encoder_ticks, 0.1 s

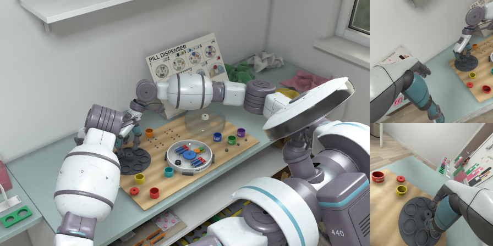R joints 120 16 -80 73 103 -65 -38, 826 147 70, 0 0 -100, 2 100 0, 24, tips 21 27 153, 22 89 155, 9 54 93. L joints 125 81 -59 125 81 -88 43, 613 383 288, 0 0 -100, -100 0 0, 119, tips 22 14 152, 30 -130 154, 6 -130 154. Torso joints 276. Base. Camera -297 808 1147, 61 -52 -59, -65 -76 0
3409,2233,1135,2874,3223,1308,1621,24,21,27,153,22,89,155,9,54,93,3468,2967,1381,3473,2974,1049,2537,119,22,14,152,30,-130,154,6,-130,154,276,0,0,2048

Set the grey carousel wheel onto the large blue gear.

3407,2233,1135,2874,3222,1310,1620,24,21,27,153,22,89,155,8,54,93,3468,2967,1381,3473,2974,1049,2537,119,22,14,152,30,-130,154,6,-130,154,276,0,0,2048
